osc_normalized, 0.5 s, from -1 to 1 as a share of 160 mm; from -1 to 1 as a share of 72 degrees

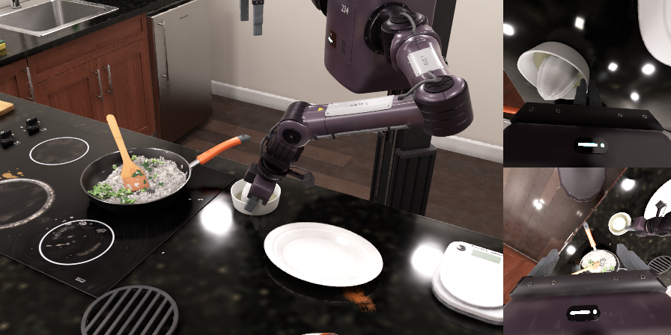R 376 17 396, 0 0 -100, 0 100 0, 110. L 439 249 29, 27 -34 -90, 49 85 -17, 3. Camera 740 1345 807, -23 -83 -51, -96 26 0

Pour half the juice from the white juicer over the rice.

[0.000, 0.000, 0.000, 0.000, 0.000, 0.000, -1.00, 0.000, -0.002, 0.131, -0.001, 0.001, 0.000, 1.00]
